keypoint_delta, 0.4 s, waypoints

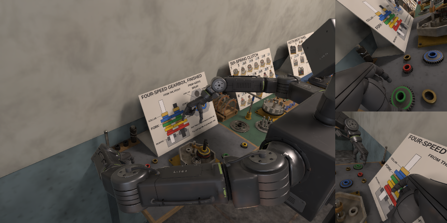R 132 673 906, -8 91 -41, -98 0 19, 48, tips 13 -2 105, 13 81 105, 6 36 62, -9 34 55, -18 33 50. L -134 789 698, 24 97 -4, -19 1 -98, 39, tips 13 -4 105, 13 -74 105, 6 -36 62, -8 -34 55, -18 -33 50. Base. Camera 825, 2 57 82, 100 -3 0

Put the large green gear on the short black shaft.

R500500500504500499495500501t500500500i500500500m500501499r500500500l500500500 L506524497500500504498500495t500500500i500499500m500500500r500500500l500500500 B500500500
